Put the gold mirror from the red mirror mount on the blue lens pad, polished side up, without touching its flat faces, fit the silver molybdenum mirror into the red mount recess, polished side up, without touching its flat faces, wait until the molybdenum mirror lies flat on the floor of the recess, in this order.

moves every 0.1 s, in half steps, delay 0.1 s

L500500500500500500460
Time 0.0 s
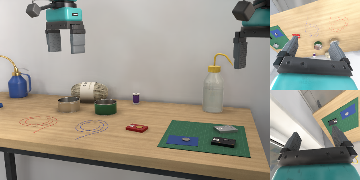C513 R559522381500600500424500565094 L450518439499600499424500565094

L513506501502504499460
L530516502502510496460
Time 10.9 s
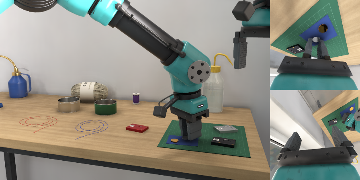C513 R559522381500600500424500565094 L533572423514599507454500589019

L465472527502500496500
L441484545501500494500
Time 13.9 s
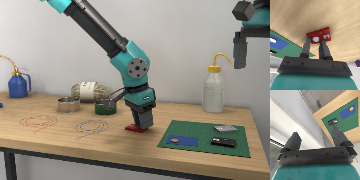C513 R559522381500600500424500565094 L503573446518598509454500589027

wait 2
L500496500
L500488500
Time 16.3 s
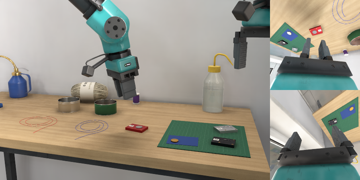C513 R559522381500600500424500565094 L491549439518598509454500589027

hold
hold
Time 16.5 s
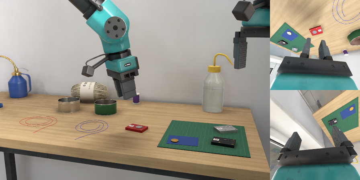C513 R559522381500600500424500565094 L491549439518598509454500589027

hold
hold
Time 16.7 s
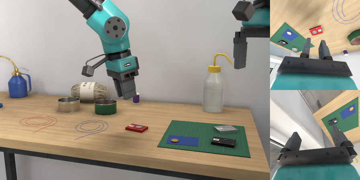C513 R559522381500600500424500565094 L491549439518598509454500589027

hold
hold
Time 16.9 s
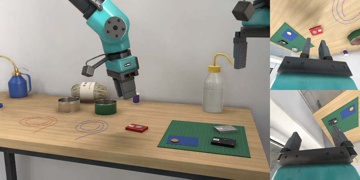C513 R559522381500600500424500565094 L491549439518598509454500589027

hold
hold
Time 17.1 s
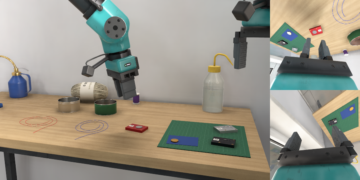C513 R559522381500600500424500565094 L491549439518598509454500589027

hold
hold
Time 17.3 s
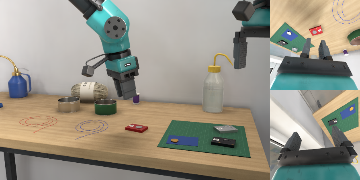C513 R559522381500600500424500565094 L491549439518598509454500589027

hold
hold
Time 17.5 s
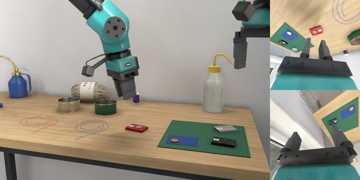C513 R559522381500600500424500565094 L491549439518598509454500589027

hold
hold
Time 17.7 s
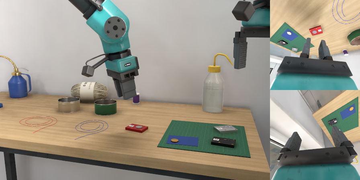C513 R559522381500600500424500565094 L491549439518598509454500589027

done
